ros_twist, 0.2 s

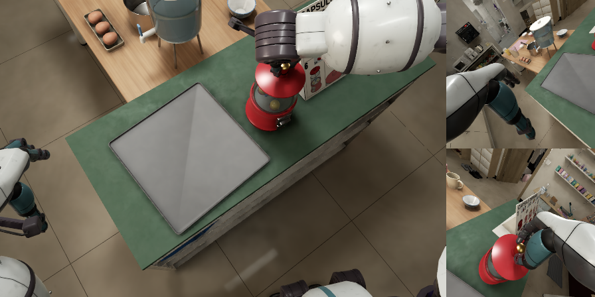R 722 125 257, -1 -1 -100, 60 -80 0, 25, tips 21 36 153, 33 82 154, 8 81 155. L 492 697 325, 0 0 -100, -100 0 0, 119, tips 21 14 152, 30 -130 154, 6 -130 154. Camera 271 401 962, 34 -10 -93, -21 -98 3

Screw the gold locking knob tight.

right_twist: {linear: {x: -0.002, y: -0.002, z: -0.006}, angular: {x: 0.00, y: -0.03, z: 2.00}}
right_gripper: {position: 0.029}
right_thumb: {thumb_x: 0.001, thumb_y: -0.008, thumb_z: 0.000}
right_index: {index_x: 0.000, index_y: 0.000, index_z: 0.000}
right_middle: {middle_x: 0.000, middle_y: 0.006, middle_z: 0.002}
left_twist: {linear: {x: 0.000, y: 0.000, z: 0.000}, angular: {x: 0.00, y: 0.00, z: 0.00}}
left_gripper: {position: 0.119}
left_thumb: {thumb_x: 0.000, thumb_y: 0.000, thumb_z: 0.000}
left_index: {index_x: 0.000, index_y: 0.000, index_z: 0.000}
left_middle: {middle_x: 0.000, middle_y: 0.000, middle_z: 0.000}
